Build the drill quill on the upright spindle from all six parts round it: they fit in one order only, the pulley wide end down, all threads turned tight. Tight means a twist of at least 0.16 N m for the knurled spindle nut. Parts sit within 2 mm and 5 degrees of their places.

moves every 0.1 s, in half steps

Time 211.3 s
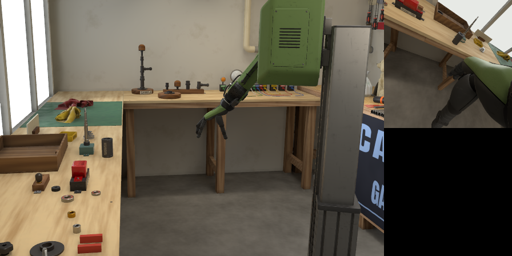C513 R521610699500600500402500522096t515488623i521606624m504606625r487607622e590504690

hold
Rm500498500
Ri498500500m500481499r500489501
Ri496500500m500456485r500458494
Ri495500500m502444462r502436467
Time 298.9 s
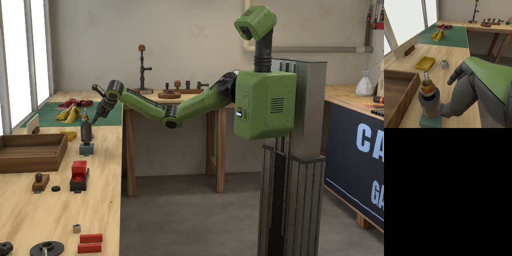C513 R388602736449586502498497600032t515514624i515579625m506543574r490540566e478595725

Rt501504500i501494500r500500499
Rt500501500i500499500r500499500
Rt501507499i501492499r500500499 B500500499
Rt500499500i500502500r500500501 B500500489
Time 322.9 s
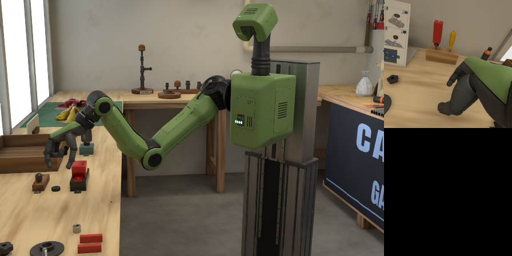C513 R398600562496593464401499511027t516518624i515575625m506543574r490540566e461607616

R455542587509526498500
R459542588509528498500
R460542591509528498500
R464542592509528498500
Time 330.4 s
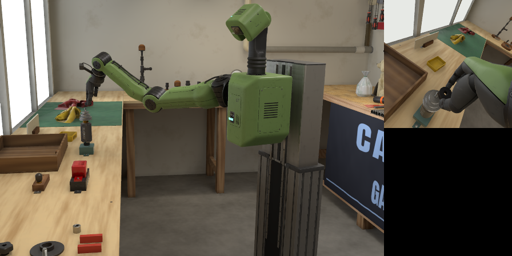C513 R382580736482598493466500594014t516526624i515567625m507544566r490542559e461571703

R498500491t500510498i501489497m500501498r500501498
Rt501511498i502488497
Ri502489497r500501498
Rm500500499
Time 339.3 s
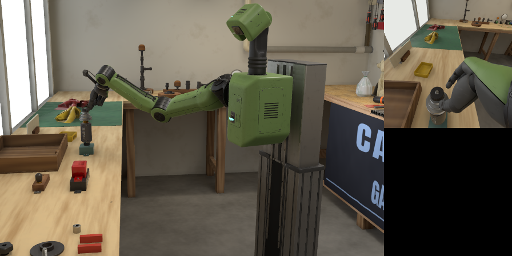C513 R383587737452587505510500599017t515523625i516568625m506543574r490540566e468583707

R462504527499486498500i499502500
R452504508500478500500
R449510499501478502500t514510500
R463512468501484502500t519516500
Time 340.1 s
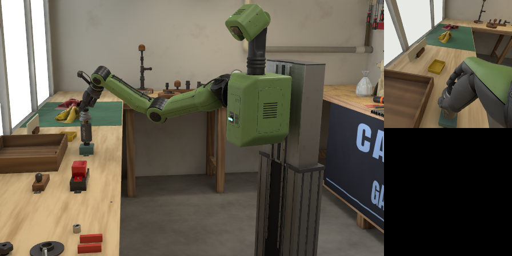C513 R375588729452588498496500600020t519527624i516580626m506543574r490540566e465583703

R553496503500522500500i499489499
R537496532500520500500i499484499
R510496565500516500500t499499500i500487498
R481502557498500500500i500498500
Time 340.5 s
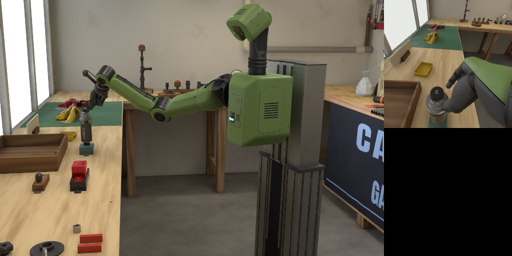C513 R383588736452587505510500599017t515523624i515568625m506543574r490540566e468583707

R462504527498486500500i500502500
R452506508500478500500t507507500
R449510499502478500500t514510501i500502500
R463512468502484500500t518516500
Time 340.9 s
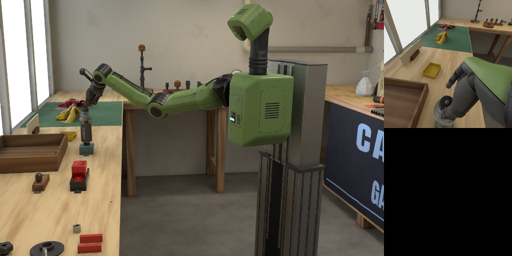C513 R374587738452588498496501600029t510512625i515569625m506543574r490540566e464579704

R489508437502490500500t512518499
R521498443501502502500t503505499
R542494472500514500500t497498500
R547498494498520500500
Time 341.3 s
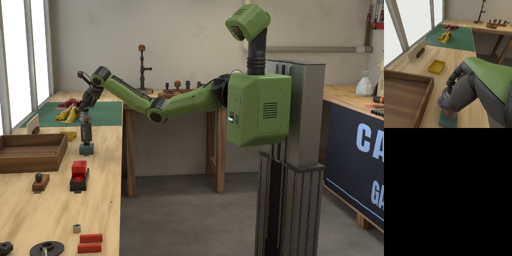C513 R375589729452587498496500600020t519527624i517580626m506543574r490540566e465584703

R551498503500522500500t496496501i499489499
R537496532500520500500i499485499
R512496565500516498500i500487498
R481500557499500498500i499497500
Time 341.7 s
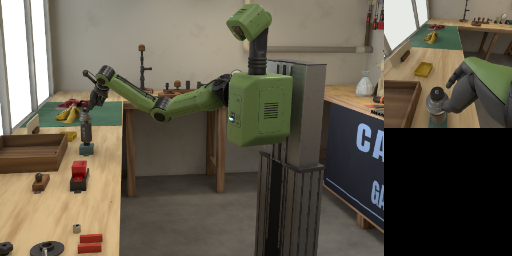C513 R383588734452587505509500600018t515523625i515569625m506543574r490540566e468583707

R462504527500486500500i500502500
R452506508502478500500t507507500
R449510499500478500500t514511500
R461512467500484500500t518517500
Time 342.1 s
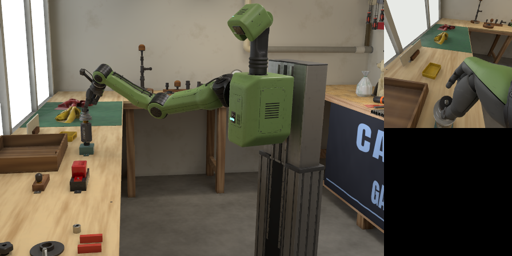C513 R374587738452588498496501600030t510512625i515570625m506543574r490540566e464579704

R489508437502490500500t512519498
R523498444501502502500t502505499
R542494472500514502500t497498500
R547498494500520500500t495495501
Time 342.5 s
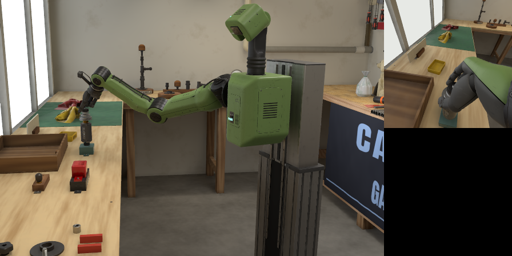C513 R375589729451587498496500600019t519527624i517580626m506543574r490540566e465584703

R552496499500522498500i499489499
R538494512500518500500i498485498
R513496528500512500500i499487498
R499502527i499496499
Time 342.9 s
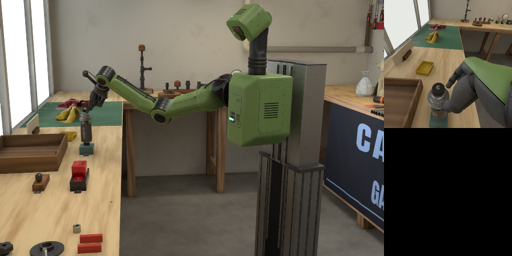C513 R383588733451587505509500600017t515523624i515568625m506543574r490540566e468584706

R498504514i500501501
Ri500503501
hold
Ri500501500
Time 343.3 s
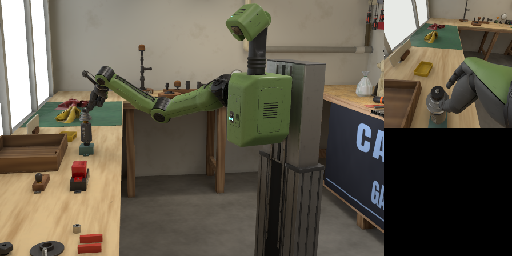C513 R383588734452588505509500600018t515523624i515570625m506543574r490540566e468584707

hold
R499502512500502500500
R500500531500506500500
R492498533500500500500
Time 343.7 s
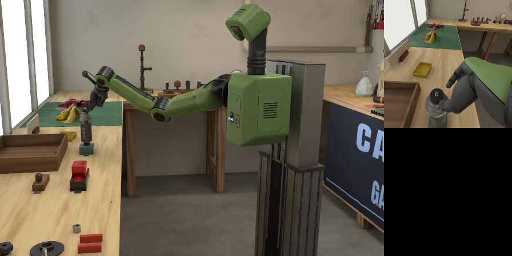C513 R383589737452588505511500599020t514522625i515570625m506543574r490540566e468583707

R472498520500488500500
R456500509500480500500t504506500
R449504507500478500500t510509500
R455508484500480502500t518513501
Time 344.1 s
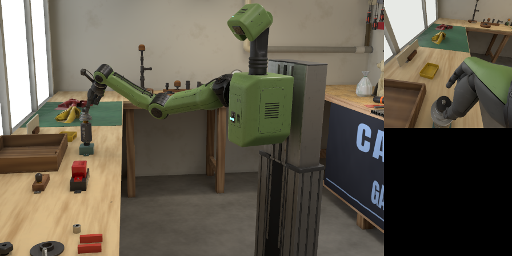C513 R376587739453588499498500600033t501509624i515570625m506543574r490540566e465579704

R472510447501486502500t520520500
R504504437501496502500t510514498
R533496459500508500500t499501500
R547494485500518500500t495496501
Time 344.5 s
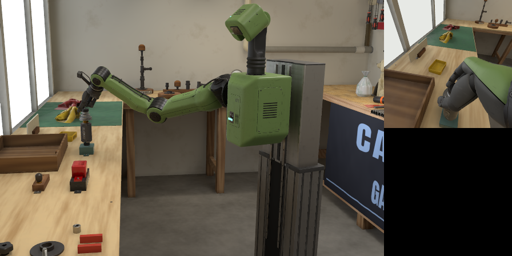C513 R374589729452587497493500600014t521529624i515572626m506543574r490540566e465583702

R552498497498522500500t494495501
R547496504500520500500i499486498
R524496521500514500500i500484498
R505500530i500492499
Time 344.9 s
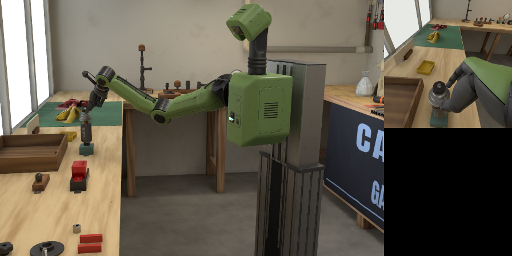C513 R383588731451587504507500600018t515524625i515571625m506543574r490540566e468585706

R498502522499504498500i499500500
R500502508i500503501
hold
hold
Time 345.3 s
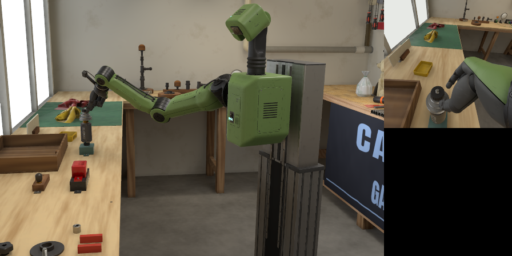C513 R383588734452588504510500600018t515524625i515569625m506543574r490540566e468584706

Ri500501500
R499500504
R494498517500494492500
R490498530500486485500
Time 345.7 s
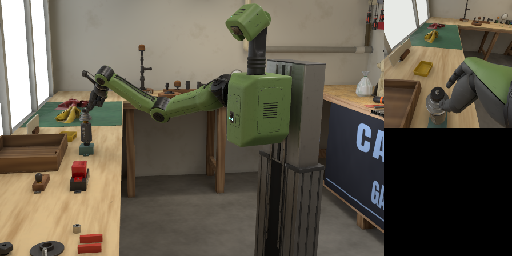C513 R382588735453588504509500600018t515524625i515570625m506543574r490540566e467583706

R484498523500482485500
R479500511501480490500
R476502506502480492500t504507499
R474504504501480494500t507508499
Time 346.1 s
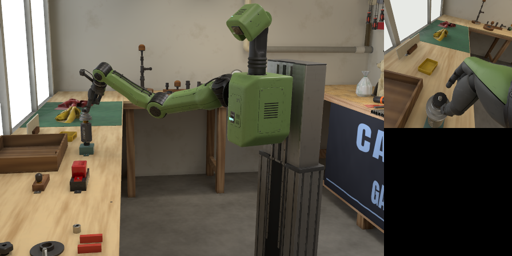C513 R379588738463593497493500600026t507516624i515570625m506543574r490540566e464578704

R472504503501478494500t511511499
R472504503502478492500t513514499
R474504504502478492500t513518499
R479502501502478492500t508520498
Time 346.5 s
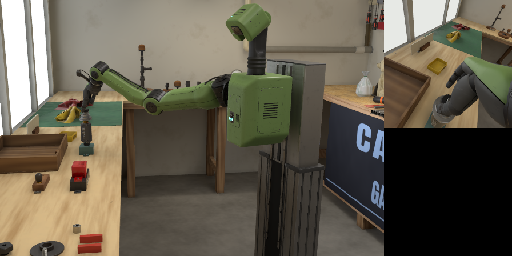C513 R374588737469595492476500597024t519518625i515570625m506543574r490540566e461574701

R491498485504480491500t502516498
R502496468505482489500t499510498
R509498459505484489500t497504499
R512500462505486487500t495496501
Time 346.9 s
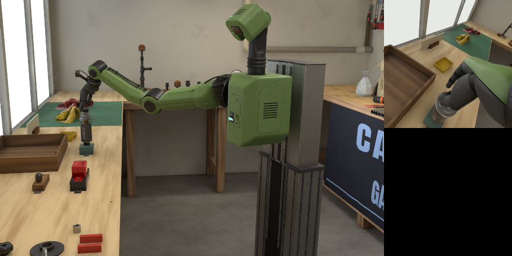C513 R374588732478597491463500593008t521534623i515570625m506543574r490540566e460573699

R521500483505492487500t495491502
R532498504505500489500t496491502
R539498516503504486500t498493501
R543498524503504486500i499494499
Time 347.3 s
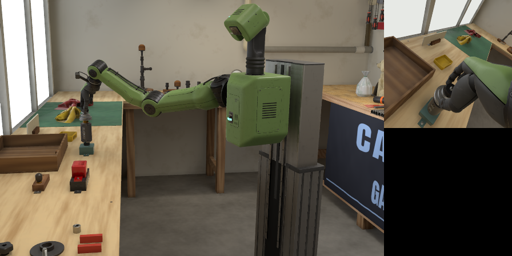C513 R378589731487599494459500591021t516525625i517579626m506543574r490540566e461575700

R528496522504496491500i498488499
R500496515503486495500i499490499
R484500513501482494500i499498500
R482504512503480495500i500501500
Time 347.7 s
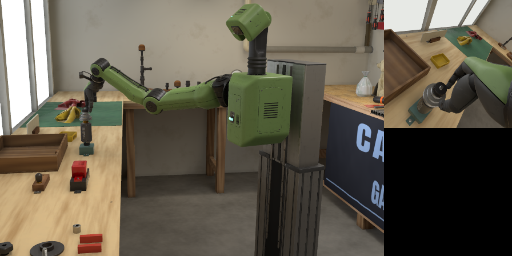C513 R381588735493600496453500588017t516523625i515568625m506543574r490540566e461573701

R484500504506474493500i500502500
R485498494506470491500i500502500
R484496490506470491500
R486498490508474492500
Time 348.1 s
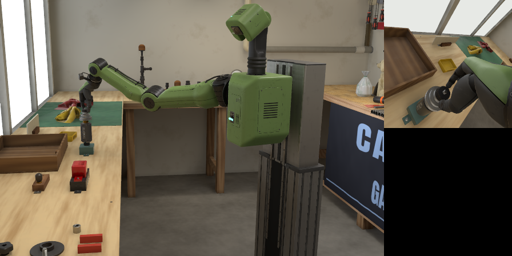C513 R377588735500600500435500576019t515523625i515570625m506543574r490540566e459569699

R493500494505484495500
hold
Rt499501500
R500500500500500500500i500496500
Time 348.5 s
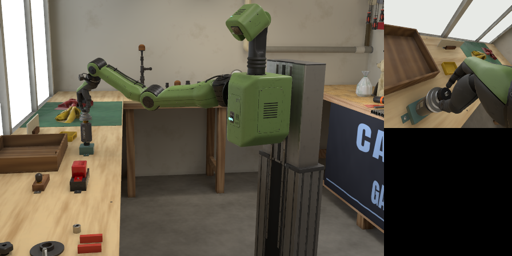C513 R377588734502600502430500571019t515523625i515570625m506543574r490540566e458569698

Ri500495500
Rt500501500i500495500
Ri500494500
Rt500505499i500496499
Rt501514497i502489497m500500498r500501498
Rt502521494i503482493m500500497r500500497
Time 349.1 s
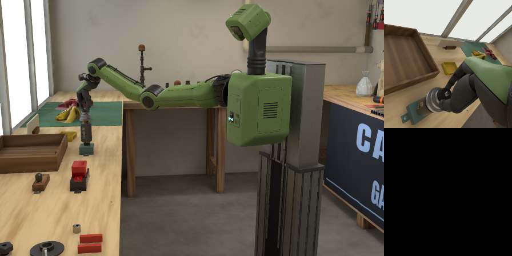C513 R377588734502600502430500571014t515524624i516564625m506543572r490541564e458569698

Rt502523494i503480493m500500497
Rt502523494i503480493m500500497r500500497
Rm500500497r500500497
R500498500500502500500m500500497
R502500500497510503500m500500497r500500497
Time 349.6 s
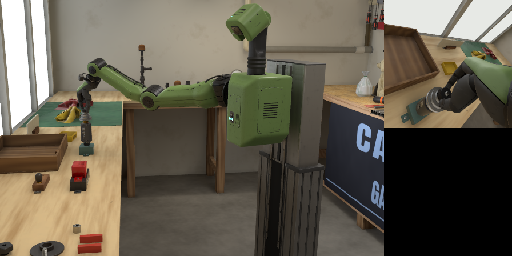C513 R377588734502600502430500572014t515525625i516564625m507543569r490540561e458569698

R502500500494518509500
R502498500491522510500m500500497r500501497
R502500500491522510500
R502500500493522511500
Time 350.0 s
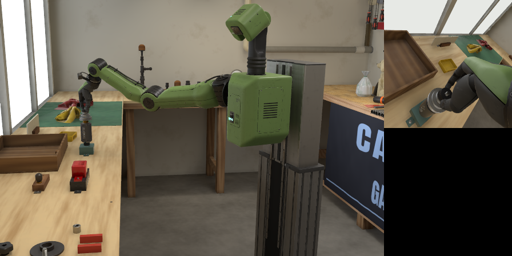C513 R377588734496600497440500580013t513525624i516564625m507543566r490541558e459570699

R504500501493522511500m500501498r500501498
R504500501493524511500t507522494
R504500501493524511500
R504500501495522511500t510522494m500501499r500501499
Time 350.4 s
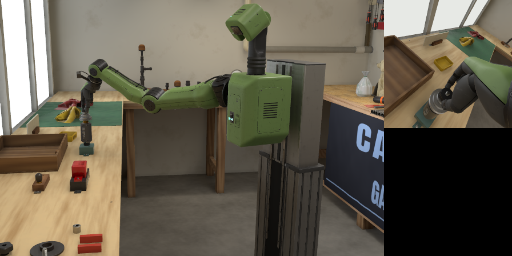C513 R377588734487599493455500589013t510526624i517564625m507544564r490542556e460572700

R504500501495522513500
R504500501495524513500
R504500501497524514500
R504500499497522514500t512522494
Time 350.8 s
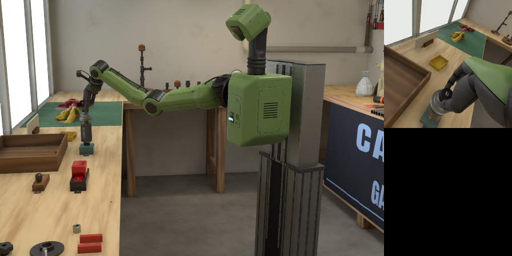C513 R377588734475597493472500596014t512526624i517564625m507545563r490543555e461575701

R506500500497522514500
R508500500496522515500
R508500500498522516500
R510500501498520516500t500519494
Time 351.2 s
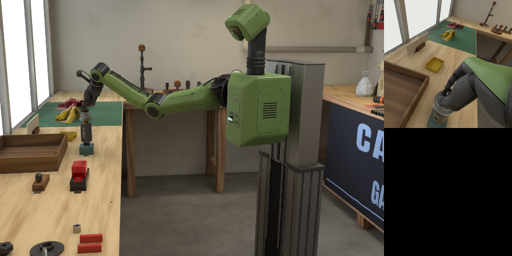C513 R376588734465593495486500599010t521529624i517563625m507545563r490543555e463579702

R511500499498518514500
R511500499498512510500t497517494
hold
hold
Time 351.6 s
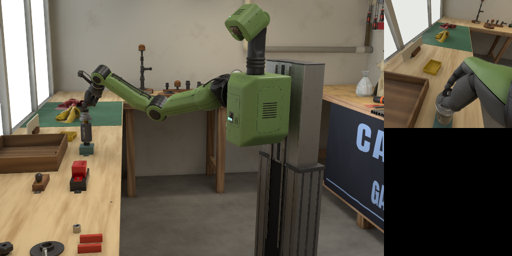C513 R376589734455589498496500600010t520529624i517563625m507545563r490543555e465581704

R508498500500500498500t499513496i501486495
Rt500504499i500495499
Rt500499500i500501500
Rt500498500i500502500
R506498500t499498500i500503500
